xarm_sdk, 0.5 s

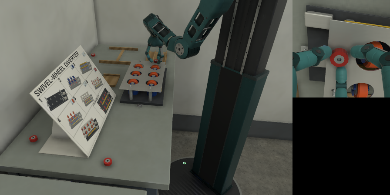R -4 -437 100, 0 0 -100, 93 37 0, 34, tips 0 -26 151, 22 12 152, -21 12 152. Base. Camera 805 467 632, -53 -65 -55, -78 63 1
arm.set_servo_cartesian([-3.7, -437.5, 99.9, 179.8, -0.2, 111.9])
arm.set_gripper_position(193)
arm.move_thumb(0.0, -25.7, 151.5)
arm.move_index(21.6, 12.5, 152.2)
arm.move_middle(-21.2, 12.3, 151.6)
base.move(0.0, 0.0, 0.0)

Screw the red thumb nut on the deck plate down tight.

arm.set_servo_cartesian([-4.2, -438.0, 99.9, 180.1, 0.0, 155.4])
arm.set_gripper_position(213)
arm.move_thumb(0.0, -27.7, 152.4)
arm.move_index(22.8, 12.8, 152.2)
arm.move_middle(-22.3, 13.6, 151.5)
base.move(-0.1, 0.0, 0.0)
